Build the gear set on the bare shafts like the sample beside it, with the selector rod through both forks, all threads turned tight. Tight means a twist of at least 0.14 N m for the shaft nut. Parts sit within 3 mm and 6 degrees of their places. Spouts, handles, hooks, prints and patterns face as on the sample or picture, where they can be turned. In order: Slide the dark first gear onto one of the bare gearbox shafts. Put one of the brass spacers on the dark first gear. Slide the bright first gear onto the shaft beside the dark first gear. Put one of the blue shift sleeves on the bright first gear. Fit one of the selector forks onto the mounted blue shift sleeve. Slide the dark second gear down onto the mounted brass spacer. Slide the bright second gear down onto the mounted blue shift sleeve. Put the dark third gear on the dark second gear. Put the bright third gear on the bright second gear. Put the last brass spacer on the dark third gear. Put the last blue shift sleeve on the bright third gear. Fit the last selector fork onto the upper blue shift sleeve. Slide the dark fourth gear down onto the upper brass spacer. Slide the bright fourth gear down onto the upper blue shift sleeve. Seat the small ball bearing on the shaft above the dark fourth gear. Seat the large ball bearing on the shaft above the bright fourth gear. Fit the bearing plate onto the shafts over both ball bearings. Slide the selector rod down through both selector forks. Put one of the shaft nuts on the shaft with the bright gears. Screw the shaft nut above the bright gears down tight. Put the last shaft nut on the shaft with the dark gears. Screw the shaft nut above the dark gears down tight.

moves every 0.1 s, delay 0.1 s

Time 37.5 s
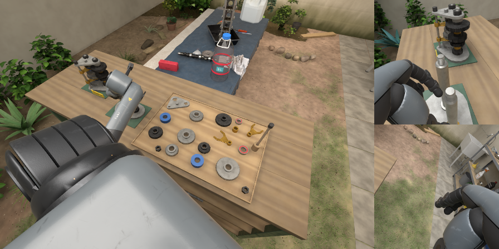C554 R642598246499600500568501573096t517487622i529606623m506607625r482607621e585502163 L424635396520589541595492470025t517482623i526425625m506456574r487460566e426614281 E543554

L500467497
L499478497
L499488499
L500496500
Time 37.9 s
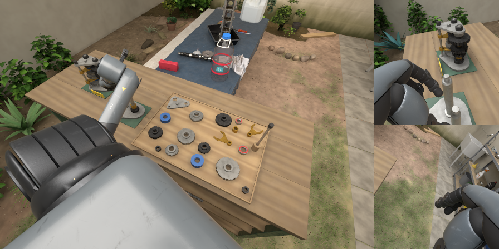C554 R642598246499600500568501573096t517487622i529606623m506607625r482607621e585502163 L423622395520589541595492470025t517482623i526425625m506456575r487460567e424612284 E543554

hold
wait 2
Lt500503501i500495502
Lt500513501i501486502
Lt500523500i502477500
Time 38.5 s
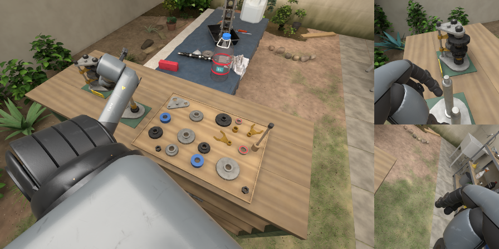C554 R642598246499600500568501573096t517487622i529606623m506607625r482607621e585502163 L423622395520589541595492470028t516484624i526422626m506456575r487460567e424612284 E543554

Lt500526498i502476498
Lt501519497
Li501492498
Lt500503499
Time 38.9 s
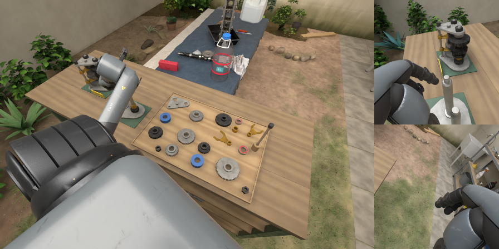C554 R642598246499600500568501573096t517487622i529606623m506607625r482607621e585502163 L423622395520589541595492470068t517511622i529396624m506456575r487460567e424612284 E543554

hold
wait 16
L509497494t500491502i499508502
L520495487t500485502i499514502
L531498480t500483498i498515500e506505489
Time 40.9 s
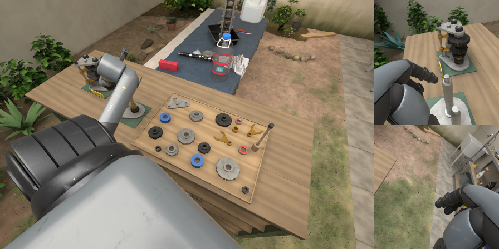C554 R642598246499600499568501573096t517487622i529606623m506607625r482607621e585502163 L425621394520589541595492470068t517511622i529396624m506456575r487460567e424612284 E543554

L540503474t500488494i499511496e508507485
L544507472t500490488i499510490e511508484
L545510471t500492490i499509489e512508483
L544512472t500496500i500504500m500500499r500500499e512507484
